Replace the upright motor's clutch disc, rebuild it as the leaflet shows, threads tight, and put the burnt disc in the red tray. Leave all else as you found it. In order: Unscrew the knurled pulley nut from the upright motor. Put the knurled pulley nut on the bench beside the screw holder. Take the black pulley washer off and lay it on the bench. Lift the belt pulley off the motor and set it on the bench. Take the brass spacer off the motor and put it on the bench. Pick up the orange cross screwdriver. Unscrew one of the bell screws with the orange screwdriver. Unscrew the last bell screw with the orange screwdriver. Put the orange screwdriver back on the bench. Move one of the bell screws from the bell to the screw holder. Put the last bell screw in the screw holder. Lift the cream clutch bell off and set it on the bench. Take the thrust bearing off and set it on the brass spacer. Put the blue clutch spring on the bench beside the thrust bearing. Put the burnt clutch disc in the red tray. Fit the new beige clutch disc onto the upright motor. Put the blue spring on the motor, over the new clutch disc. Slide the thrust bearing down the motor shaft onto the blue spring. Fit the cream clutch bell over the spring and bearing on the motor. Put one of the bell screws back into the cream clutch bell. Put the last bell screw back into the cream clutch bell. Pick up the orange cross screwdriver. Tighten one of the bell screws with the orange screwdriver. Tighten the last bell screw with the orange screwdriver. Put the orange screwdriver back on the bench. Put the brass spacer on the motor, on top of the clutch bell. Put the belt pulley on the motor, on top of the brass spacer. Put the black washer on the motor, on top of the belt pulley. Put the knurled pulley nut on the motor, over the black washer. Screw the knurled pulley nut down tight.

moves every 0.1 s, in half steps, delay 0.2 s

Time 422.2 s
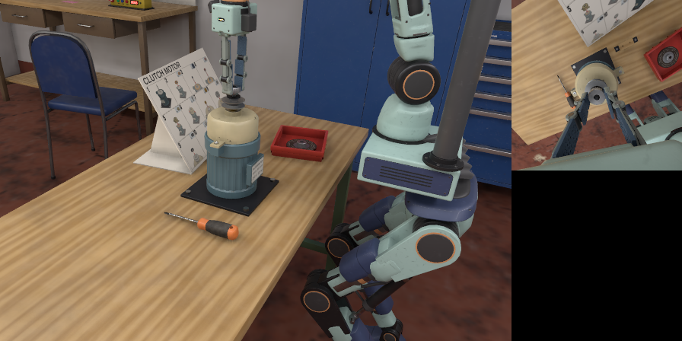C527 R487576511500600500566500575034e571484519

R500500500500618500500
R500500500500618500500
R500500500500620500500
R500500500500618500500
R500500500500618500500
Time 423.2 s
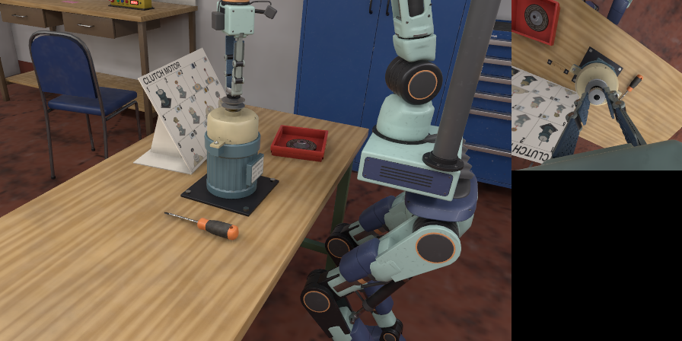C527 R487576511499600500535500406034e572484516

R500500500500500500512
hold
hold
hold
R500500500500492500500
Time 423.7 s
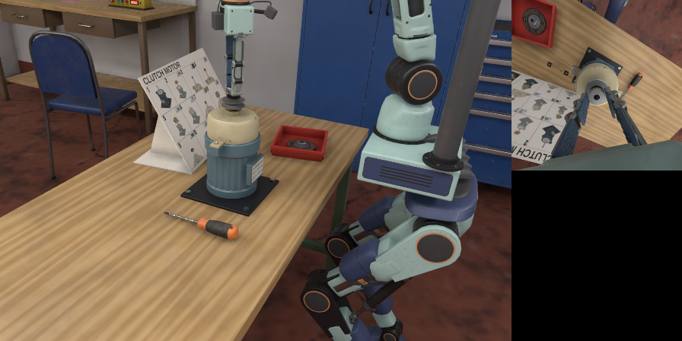C527 R487576511499600500533500405042e572484516

R500500500500452500500
R500500500500408500500
R500500500500388500500
R500500500500384500500
R500500500500382500500
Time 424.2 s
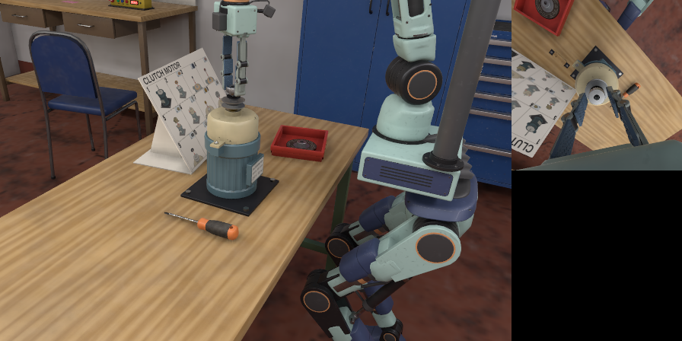C527 R487576511499600500564500423046e572484516

R500500500500382500500
R500500500500380500500
R500500500500382500500
R500500500500382500500
R500500500500382500500
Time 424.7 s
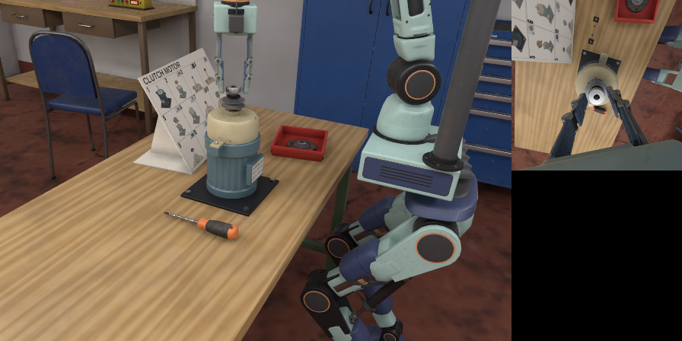C527 R487576511499600500598501522046e572484518

R500500500500380500500
R500500500500382500500
R500500500500382500500
R500500500500382500500
R500500500500382500500
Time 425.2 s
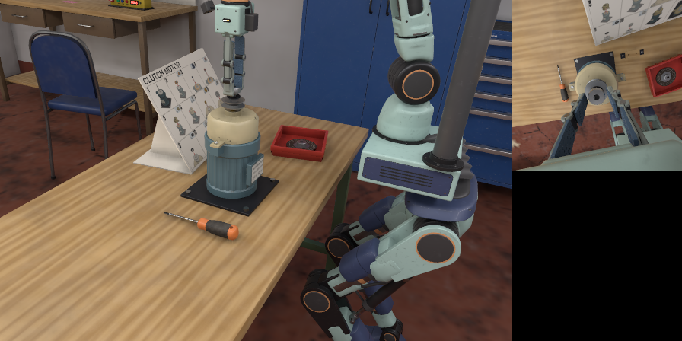C527 R487576511500600500523500597046e572484520

R500500500500382500500
R500500500500382500500
R500500500500382500500
R500500500500382500500
R500500500500384500500
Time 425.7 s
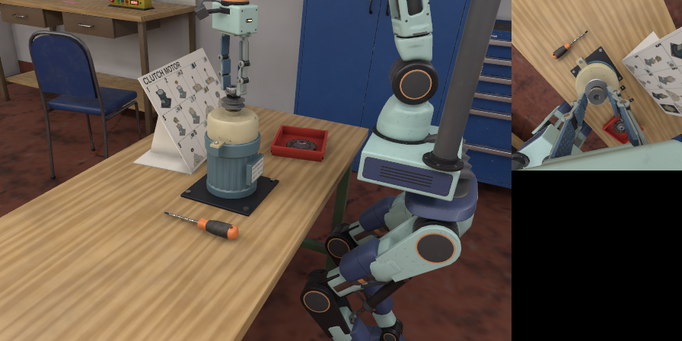C527 R487576511500600500423500564046e571484521

R500500500500382500500
R500500500500382500500
R500500500500382500500
R500500500498382501500
R500500500498382501500
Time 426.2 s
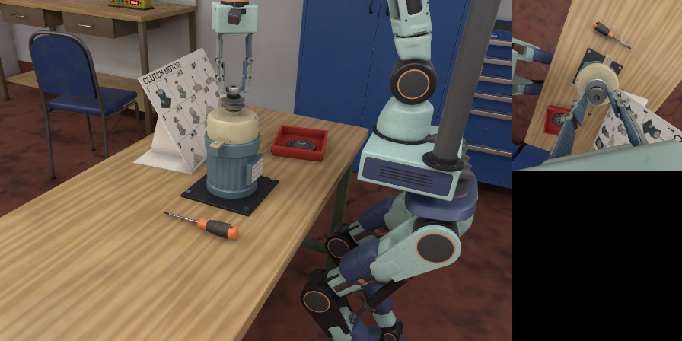C527 R487576511500600500408500460046e571485523

R500500500500392500460
R500500500500432500460
R500500500500476500460
R500500500501496502465
hold
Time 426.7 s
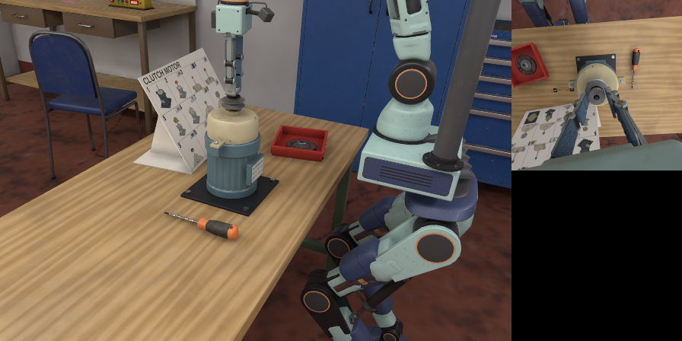C527 R487576511500600500480500402035e570485525

hold
R500500500500510500500
R500500500500550500500
R500500500500592500500
R500500500500612500500
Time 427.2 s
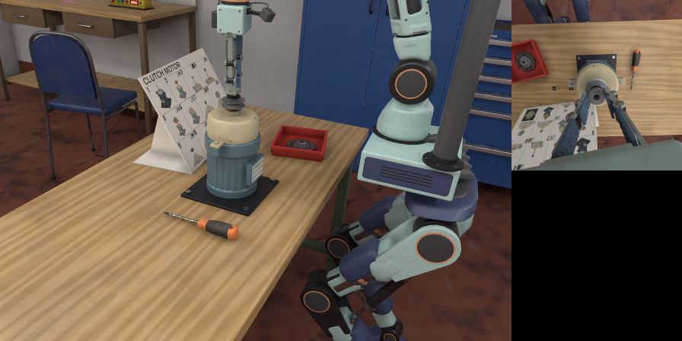C527 R487576511500600500479500402034e571485525

R500500500500618500500
R500500500500618500500
R500500500500618500500
R500500500500618500500
R500500500500618500500
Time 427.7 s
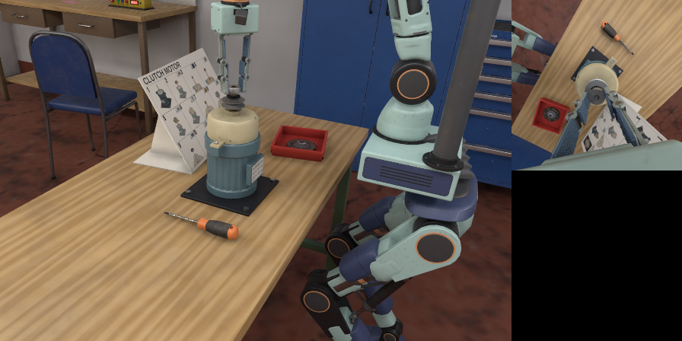C527 R487576511500600500406500465034e571485523

R500500500500618500500
R500500500500618500500
R500500500500618500500
R500500500500618500500
R500500500500618500500
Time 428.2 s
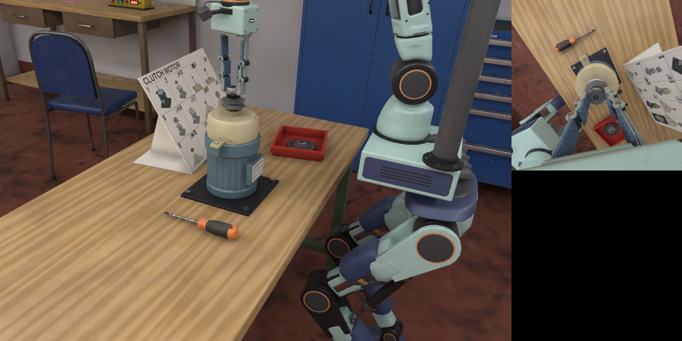C527 R487576511500600500427500568034e571484521

R500500500500620500500
R500500500500618500500
R500500500500618500500
R500500500500618500500
R500500500500618500500
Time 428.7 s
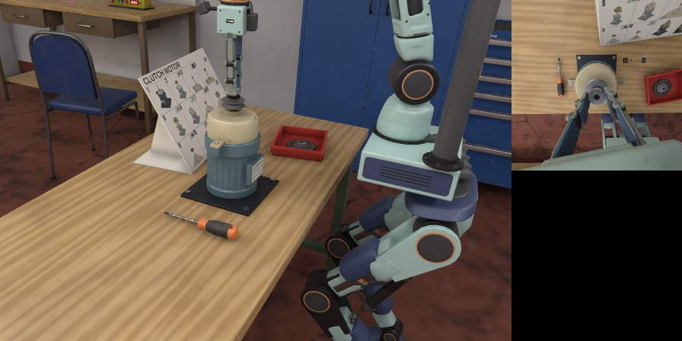C527 R487576511500600500528500596034e571484519

R500500500500620500500
R500500500500618500500
R500500500500618500500
R500500500500618500500
R500500500500616500500
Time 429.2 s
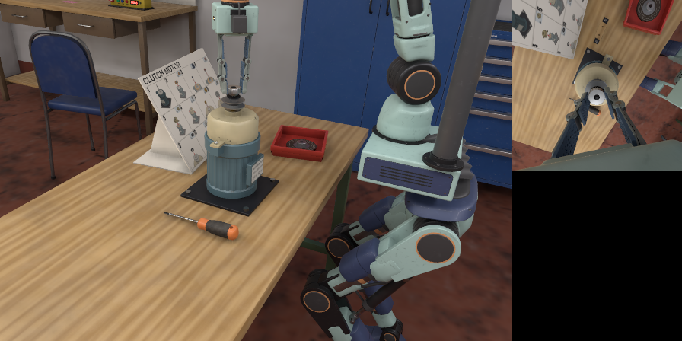C527 R487576511500600500599500517034e572484518

R500500500500616500500
R500500500500618500500
R500500500500610500500
R500500500500568500500
R500500500500524500500
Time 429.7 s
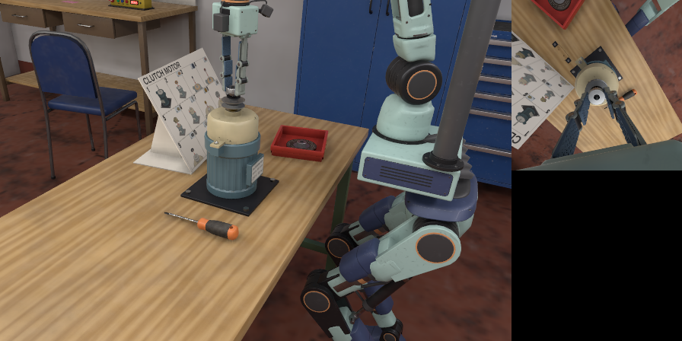C527 R487576511500600500560500420034e572484516

hold
hold
R500500500500500500512
hold
hold
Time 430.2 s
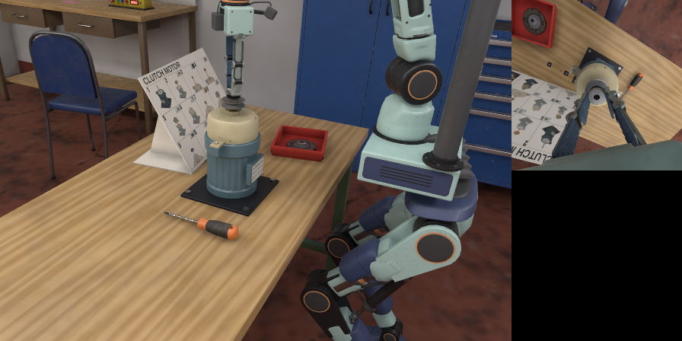C527 R487576511500600500533500406034e572484516

hold
R500500500500492500500
R500500500500452500500
R500500500500408500500
R500500500500386500500
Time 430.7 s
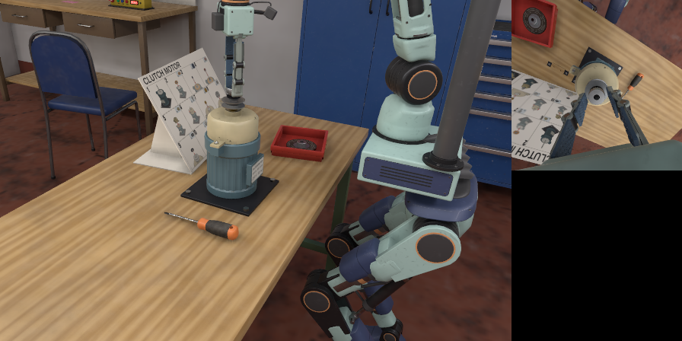C527 R487576511500600500535500406046e572484516

R500500500500382500500
R500500500500382500500
R500500500500382500500
R500500500500384500500
R500500500500382500500
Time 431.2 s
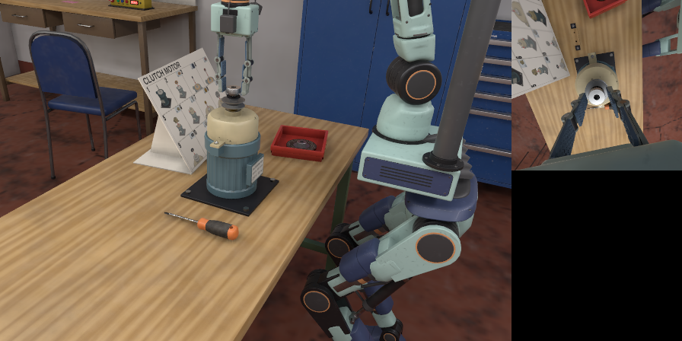C527 R487576511499600500598501479046e572484517

R500500500499382498500
R500500500499382498500
R500500500500384500500
R500500500500382500500
R500500500500380500500
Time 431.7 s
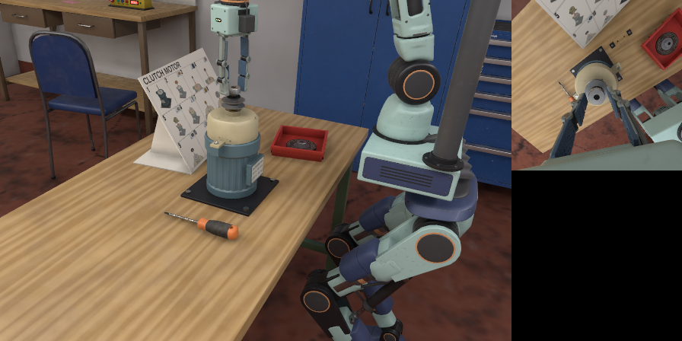C527 R487576511500600500563500578046e571484519

R500502500500382500500
R500500500500382500500
R500500500500382500500
R500500500500382500500
R500500500500384500500
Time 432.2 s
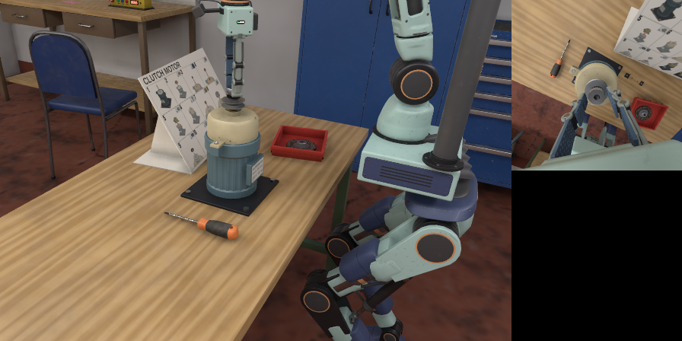C527 R487576511500600500458500591046e571484521

R500500500500384500500
R500500500500382500500
R500500500500382500500
R500500500500382500500
R500500500500384500500
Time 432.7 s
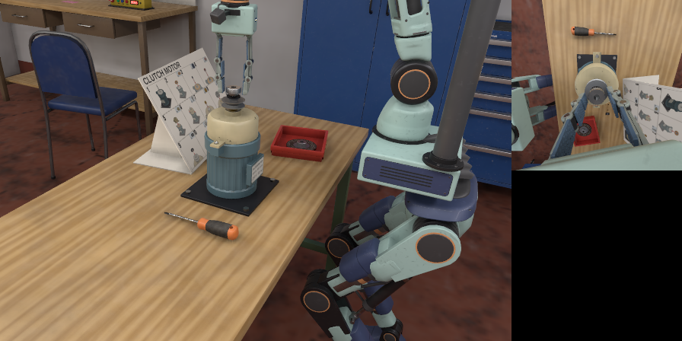C527 R487576511500600500400500503046e571485522

R500500500500382500500
R500500500500382500500
R500500500500392500460
R500500500500434500460
R500500500500478500460
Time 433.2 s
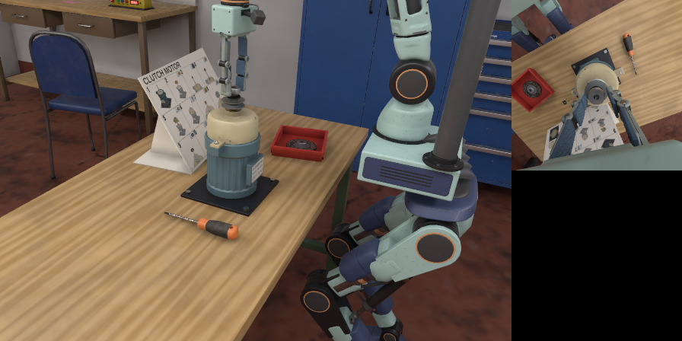C527 R487576511500600500453500412046e571485525

R500500500500496500460
hold
hold
R500500500500508500500
R500500500500550500500
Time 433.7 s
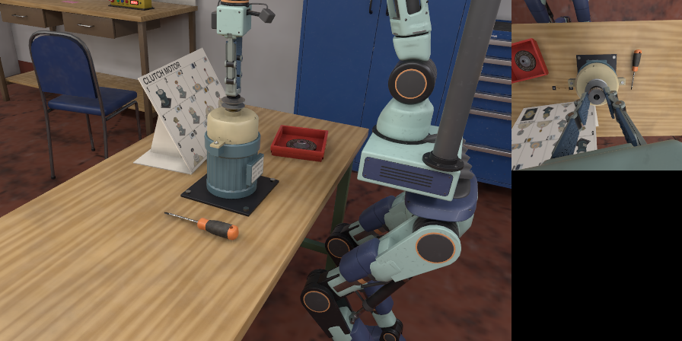C527 R487576511500600500482500402034e571485525

R500500500500594500500
R500500500500614500500
R500500500500616500500
R500500500500616500500
R500500500500618500500
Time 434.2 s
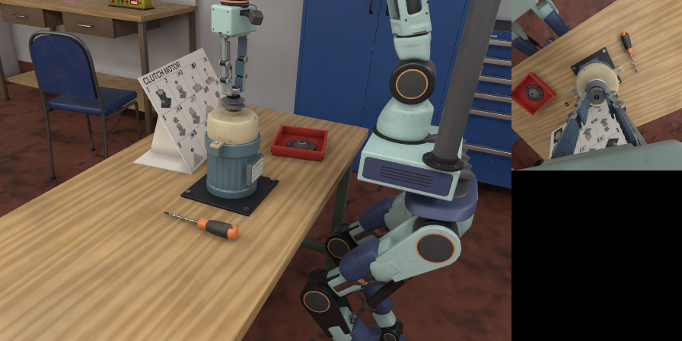C527 R487576511500600500430500428034e571485524

R500500500500620500500
R500500500500620500500
R500500500500618500500
R500500500500616500500
R500500500500618500500
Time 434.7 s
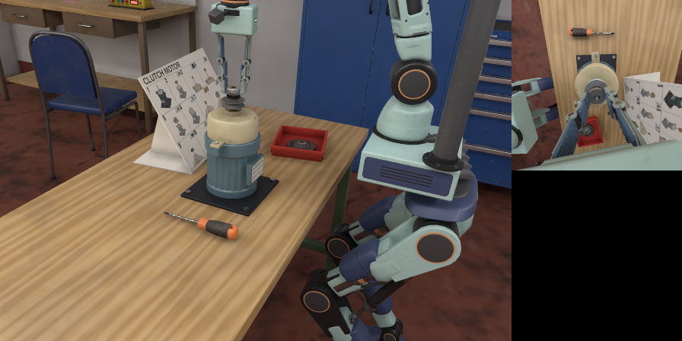C527 R487577511500600500405500530034e571485522

R500500500500618500500
R500500500500618500500
R500500500500618500500
R500500500500620500500
R500500500500620500500
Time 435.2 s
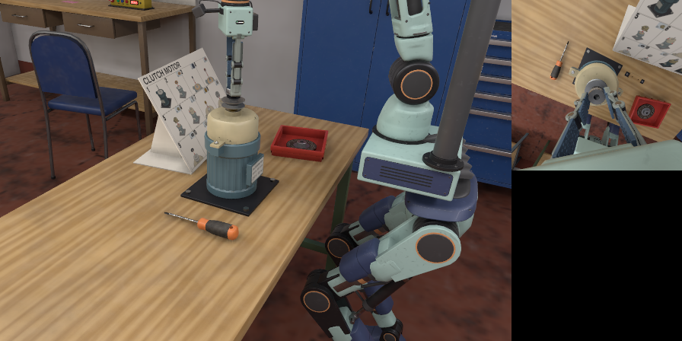C527 R487577511500600500484500599034e571484520

R500500500500618500500
R500500500500618500500
R500500500500618500500
R500500500500618500500
R500500500500618500500
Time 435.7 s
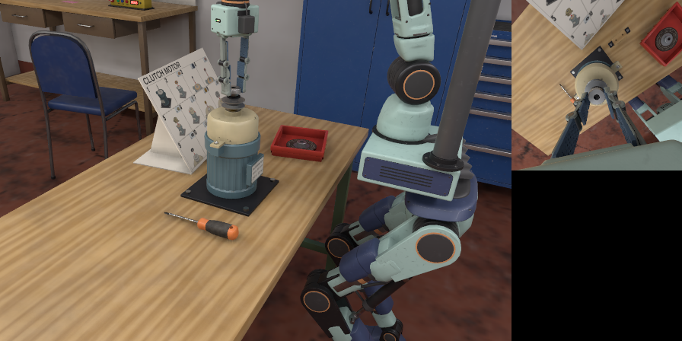C527 R487577511499600500581500558034e572484519

R500500500500620500500
R500500500500618500500
R500500500500616500500
R500500500500616500500
R500500500500610500500
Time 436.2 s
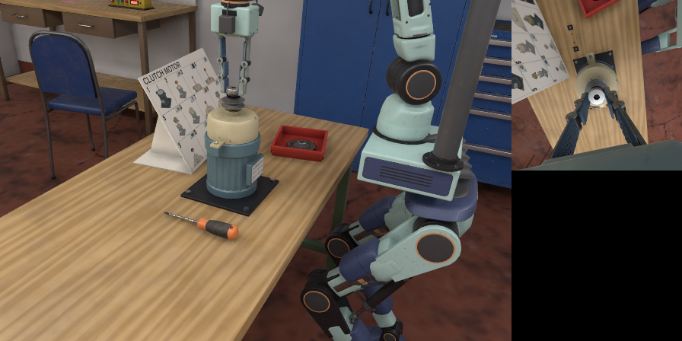C527 R487577511500600500588500452034e572484517

R500500500500566500500
R500500500500524500500
hold
hold
R500500500500500500512
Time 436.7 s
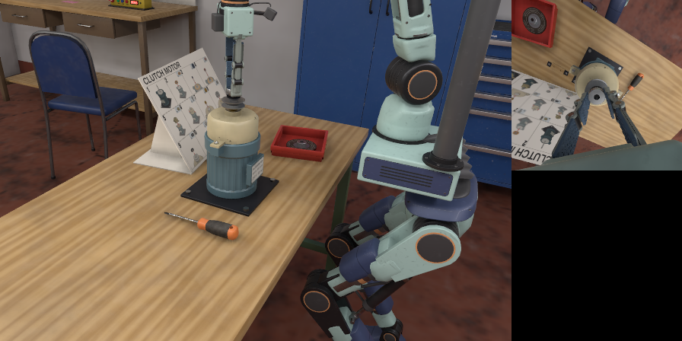C527 R487577511500600500533500406034e572484516

hold
hold
hold
R500500500500492500500
R500500500500450500500
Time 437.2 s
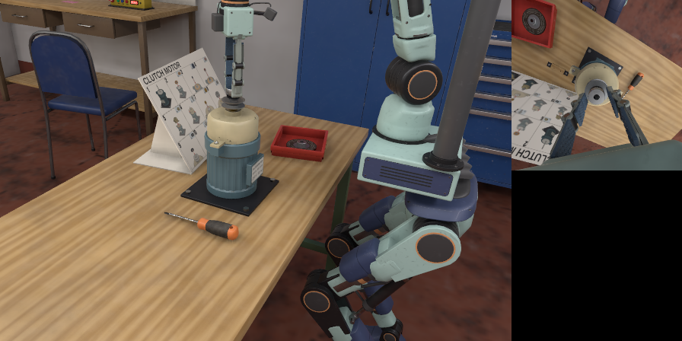C527 R487577511500600500532500405046e571484516

R501500502500408500500
R500500500500386500500
R500500500500384500500
R500500500499382498500
R500500500499380498500
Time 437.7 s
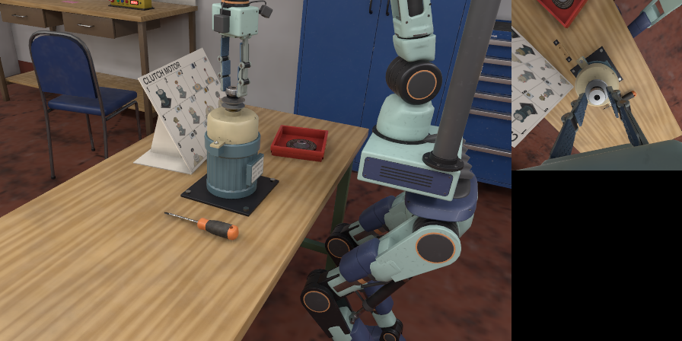C527 R487577511500600500579501438046e572484517

R500500500500380500500
R500500500500382500500
R500500500500384500500
R500500500498382501500
R500500500500380500500
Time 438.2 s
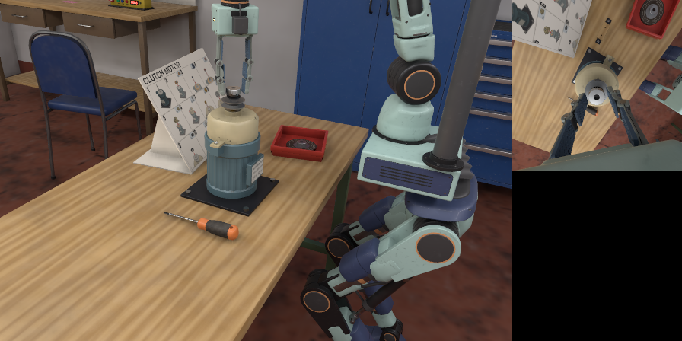C527 R487577511500600500590500543046e571484518

R500500500500380500500
R499500498500382500500
R500500500500384500500
R500500500500382500500
R500500500500382500500
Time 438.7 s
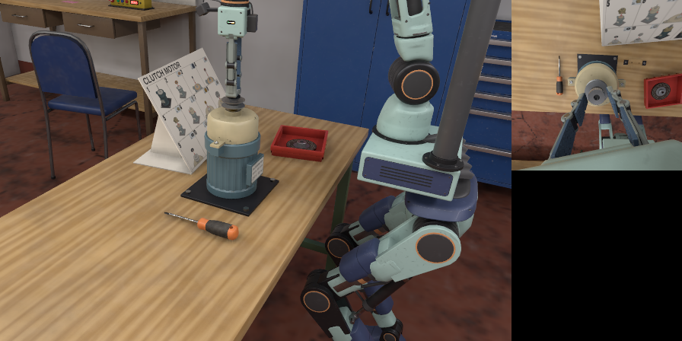C527 R487577511500600500501500600046e571484520

R500500500500384500500
R500500500500384500500
R500500500500382500500
R500500500500382500500
R500500500500380500500
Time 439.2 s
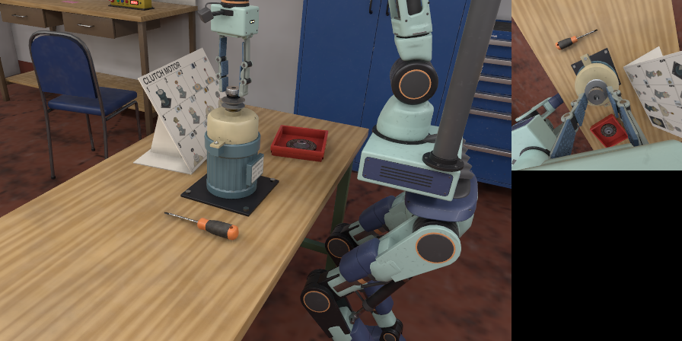C527 R487577511500600500411500545046e571485522

R500500500500382500500
R501500502500382500500
R500500500500384500500
R500500500500384500500
R500500500500390500460
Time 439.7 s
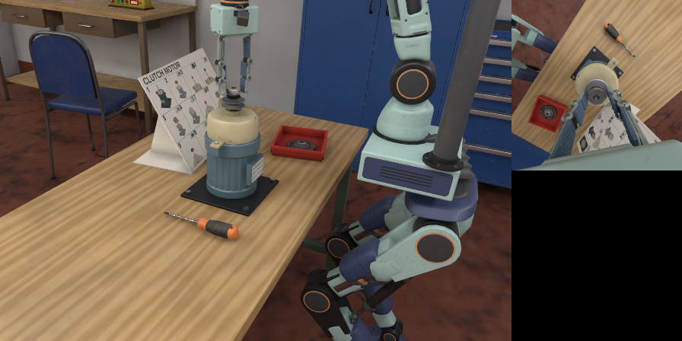C527 R487577511500600500420500440046e571485524

R500500500500432500460
R502500499500476500460
R500500500500496500464
hold
hold
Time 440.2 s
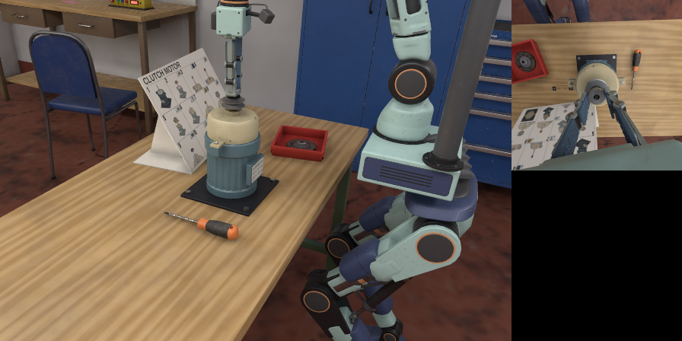C527 R487577511500600500482500402035e570485525

R500500500498510501500
R500500500500550500500
R500500500500592500500
R500500500500612500500
R500500500500616500500
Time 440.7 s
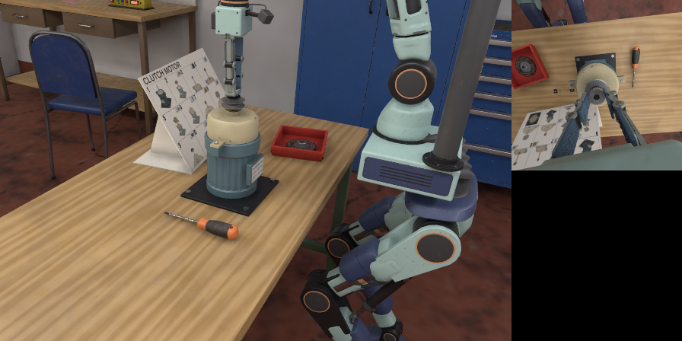C527 R487577511500600500466500406034e570485525

R500500500500618500500
R500500500500620500500
R500500500500618500500
R500500500500616500500
R500500500500618500500
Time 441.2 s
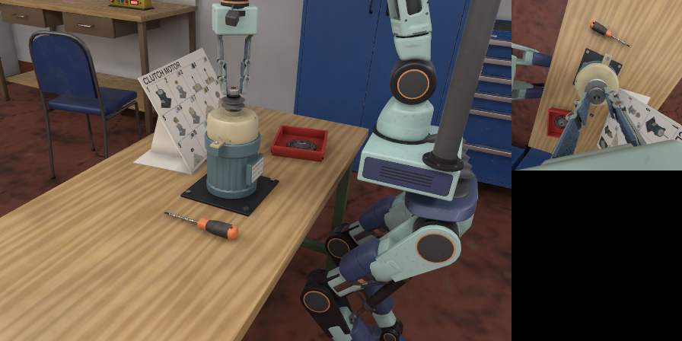C527 R487577511500600500401500486034e571485523

R500500500500618500500
R500500500500618500500
R500500500500618500500
R500500500500620500500
R500500500500618500500
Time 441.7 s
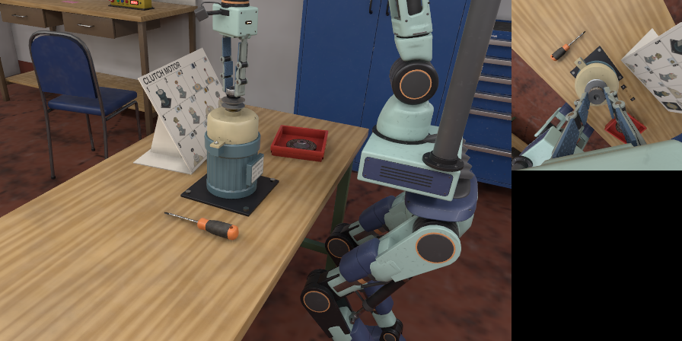C527 R487577511500600500443500582034e571484521

R500500500500618500500
R500500500499620498500
R500500500499620498500
R500500500500618500500
R500500500502616499500
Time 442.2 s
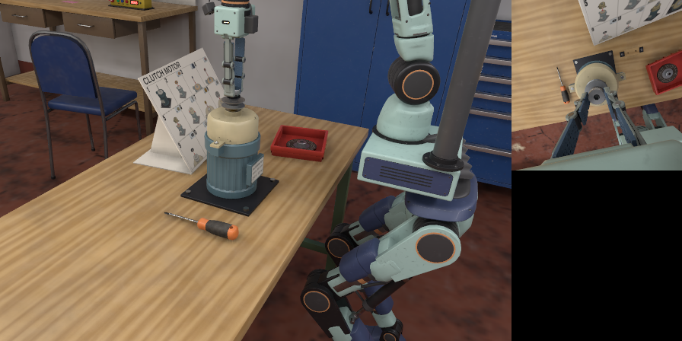C527 R487577511500600500549500587034e571484519

R500500500500618500500
R500500500500618500500
R500500500499618498500
R500500500500618500500
R500500500500618500500
